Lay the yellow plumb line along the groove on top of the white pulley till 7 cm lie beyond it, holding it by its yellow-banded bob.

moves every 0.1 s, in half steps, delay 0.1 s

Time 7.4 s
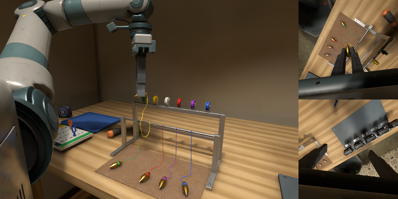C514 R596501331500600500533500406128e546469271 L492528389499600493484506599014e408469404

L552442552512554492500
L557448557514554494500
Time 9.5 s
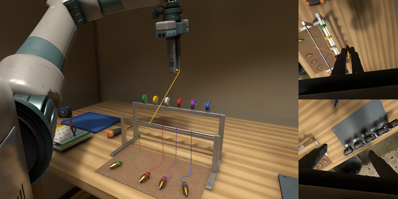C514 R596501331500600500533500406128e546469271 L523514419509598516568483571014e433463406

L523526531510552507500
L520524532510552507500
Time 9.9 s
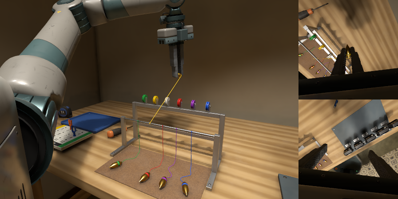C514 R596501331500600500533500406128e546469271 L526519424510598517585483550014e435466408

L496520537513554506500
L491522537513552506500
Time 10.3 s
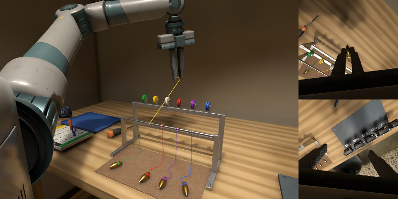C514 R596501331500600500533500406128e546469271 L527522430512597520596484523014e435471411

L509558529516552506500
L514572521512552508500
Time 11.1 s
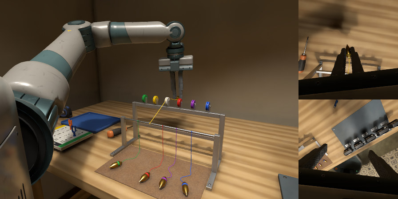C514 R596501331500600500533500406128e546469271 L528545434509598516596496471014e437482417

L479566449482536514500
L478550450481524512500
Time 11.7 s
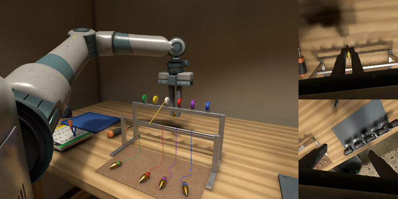C514 R596501331500600500533500406128e546469271 L524559425501600502587500451014e438487419

hold
hold
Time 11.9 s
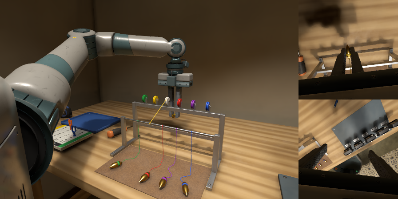C514 R596501331500600500533500406128e546469271 L523560424501600501587500451014e438487419

L500498497
L498498496499502501509
L497502492
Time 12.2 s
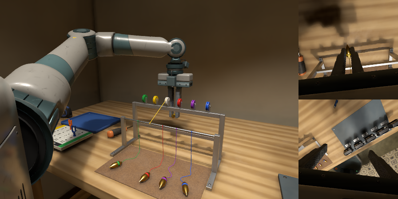C514 R596501331500600500533500406128e546469271 L523560424501600501587500451014e438487419

L494508489494500503500
L489516479493500505500
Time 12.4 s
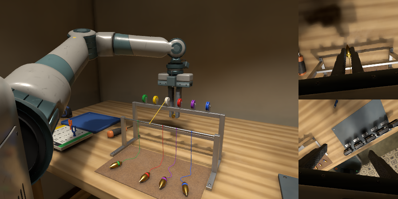C514 R596501331500600500533500406128e546469271 L523560424500600500587500451014e438487419

L484522472489500506500
L481526467488500508500
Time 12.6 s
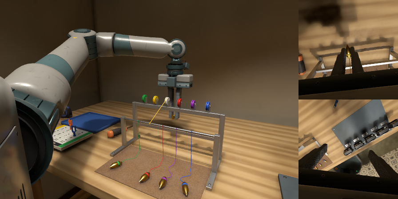C514 R596501331500600500533500406128e546469271 L523561423499600498587500451015e438487419

L477526463485500508500
L477524460485500508500
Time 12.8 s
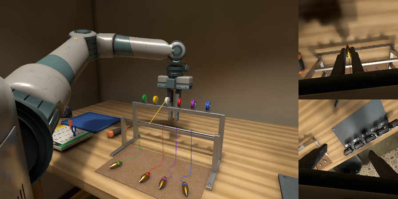C514 R596501331500600500533500406128e546469271 L522563421498600495587500451015e438488419

L475520459485500508500
L478514464488500508500
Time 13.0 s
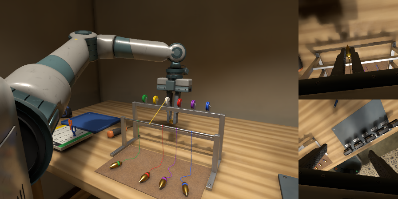C514 R596501331500600500533500406128e546469271 L520565418495600491587500451015e438489420

L483510471489500506509
hold
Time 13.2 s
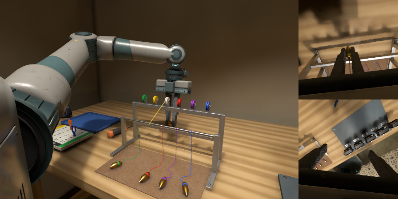C514 R596501331500600500533500406128e546469271 L518566415493599488587500451015e438490420

L494502489
hold
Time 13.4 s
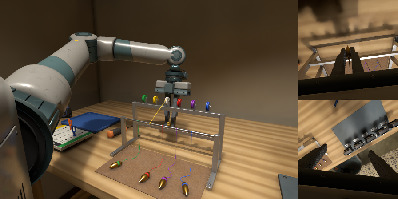C514 R596501331500600500533500406128e546469271 L517567413492599485587500450016e438490420

hold
hold
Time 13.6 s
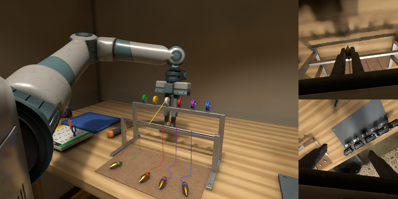C514 R596501331500600500533500406128e546469271 L517567413492598484587500450016e438490420

hold
hold
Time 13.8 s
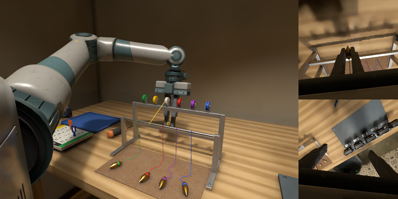C514 R596501331500600500533500406128e546469271 L517567413492598484587500450015e438491420

hold
L499498499501500501519
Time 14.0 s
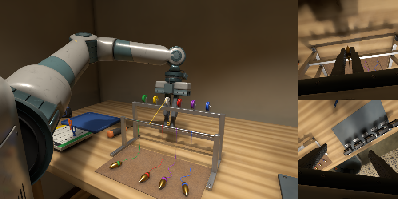C514 R596501331500600500533500406128e546469271 L517567413492598484587500451015e438491420

hold
hold
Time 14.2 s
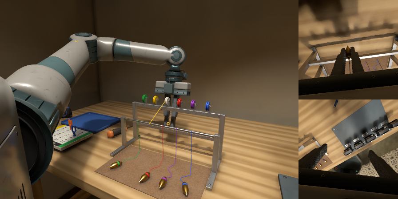C514 R596501331500600500533500406128e546469271 L517567413492598484587500450015e438490420

hold
L501490501503500497500
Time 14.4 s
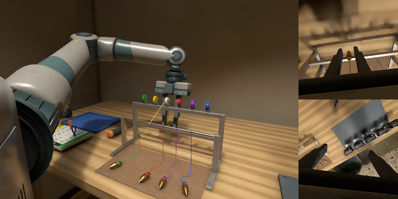C514 R596501331500600500533500406128e546469271 L517567413491598485587500451034e439490420

L506476511507500495500
L514450521514500491500
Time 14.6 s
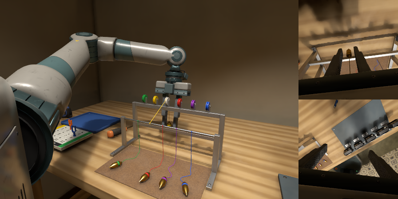C514 R596501331500600500533500406128e546469271 L517567413491598485587500451034e439490420

L519418530522500488500
L519388533528500484500
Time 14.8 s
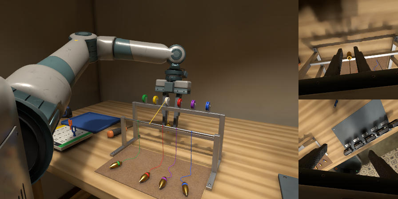C514 R596501331500600500533500406128e546469271 L518564415493599487587500451034e438489420

L516366530533500481500e481458483
L512354522534500480500
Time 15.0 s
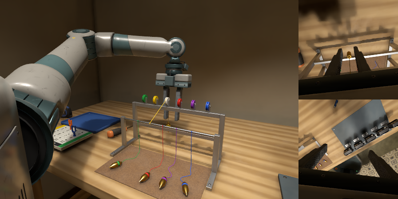C514 R596501331500600500533500406128e546469271 L520557417497600493587500450034e437487419

L508348515534500480500
L503348506528500484500
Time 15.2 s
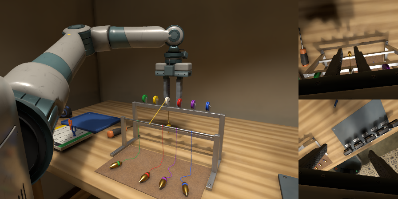C514 R596501331500600500533500406128e546469271 L521547419502600502587500451034e435483417

L497352494519500490500
L494370489
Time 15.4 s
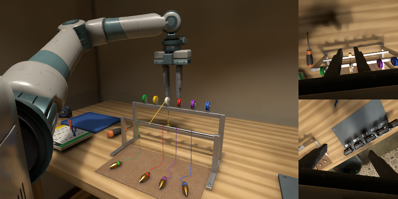C514 R596501331500600500533500406128e546468271 L521536420507599511587499450034e432479415

L492396485
L492430488
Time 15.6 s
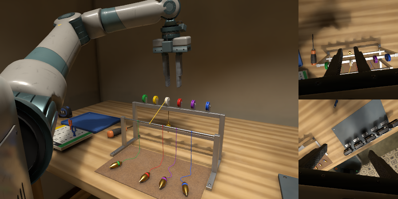C514 R596501331500600500533500406128e547469271 L521525420509599514587499450034e432475413

hold
hold
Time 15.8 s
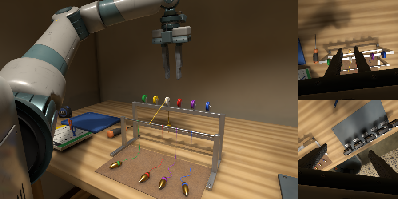C514 R596501331500600500533500406128e546469271 L521518419509599515587500450034e432471411

hold
hold
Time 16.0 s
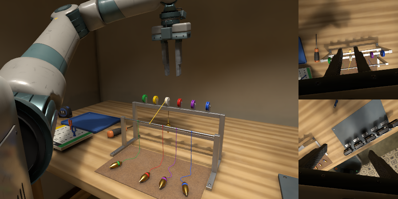C514 R596501331500600500533500406128e546469271 L520517419509598515587500450034e432470410

hold
hold
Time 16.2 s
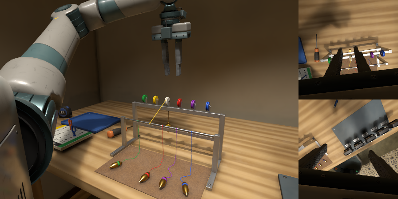C514 R596501331500600500533500406128e546469271 L521516419509599515587500450034e432470410

hold
hold
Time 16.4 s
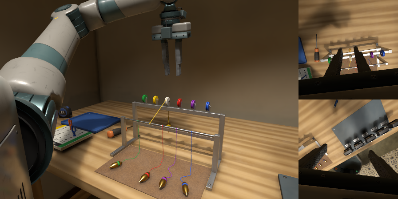C514 R596501331500600500533500406128e546469271 L521516419509599515587500450034e432470410

hold
hold
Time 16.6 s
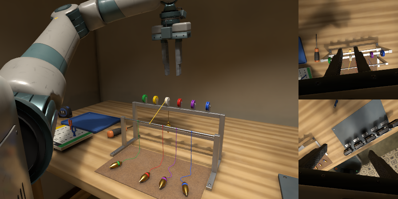C514 R596501331500600500533500406128e546469271 L520516419509599515587500450034e432470410

hold
hold
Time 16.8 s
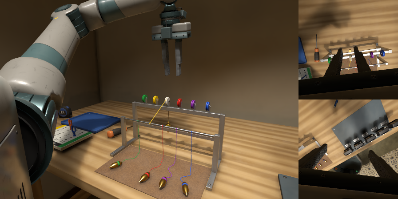C514 R596501331500600500533500406128e546469271 L521516419509599515587500450034e432470410

hold
hold
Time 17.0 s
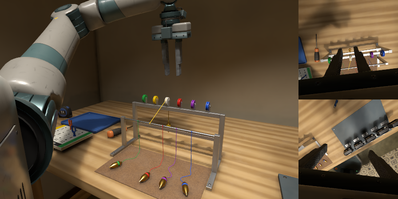C514 R596501331500600500533500406128e546469271 L521516419509599515587500450034e432470410

hold
hold
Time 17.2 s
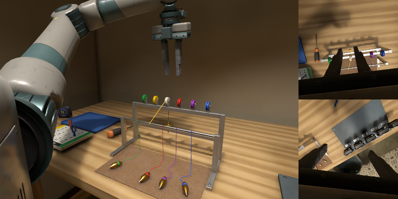C514 R596501331500600500533500406128e546469271 L521516419509599515587500450034e432470410

hold
hold
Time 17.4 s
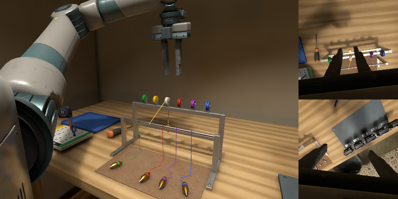C514 R596501331500600500533500406128e546469271 L521516419509599515587500450034e432470410

hold
hold
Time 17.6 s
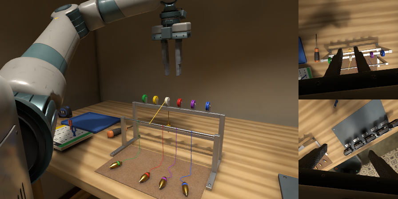C514 R596501331500600500533500406128e546469271 L521516419509599515587500450034e432470410

hold
hold
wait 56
done
